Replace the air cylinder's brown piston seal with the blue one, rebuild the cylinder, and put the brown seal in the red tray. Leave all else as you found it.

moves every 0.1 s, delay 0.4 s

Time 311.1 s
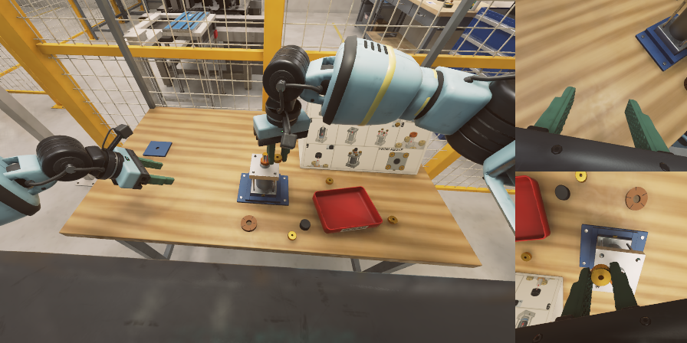C552 R518597331500600501405500469024e589544300 L438613333547577543567500426064e365564250

R499510501
R499519502500497500500
R500518501500486500500
R500511501500474500500
R500505500500469501500
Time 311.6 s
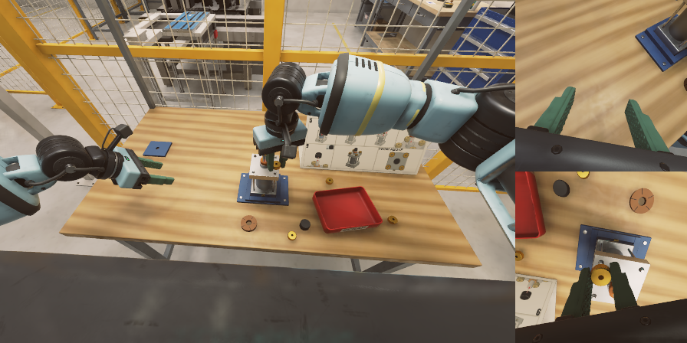C552 R518601331500600501405500467024e589545300 L438613333547577543567500426064e365563250

R499503500500470500500
R500502500500480500500
R500502500500492500500
hold
hold
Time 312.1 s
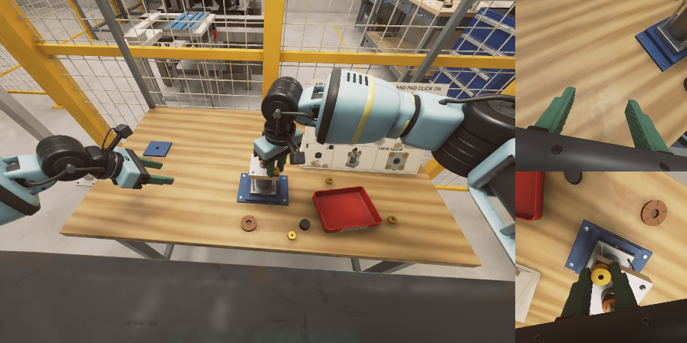C552 R518607332500600501424500435024e588548300 L438613333547577543567500426064e365563250

R500502500499523500500
R500502500499546500500
R500502499500555500500e499498501
R500502499500556500500
R499501499500556500500
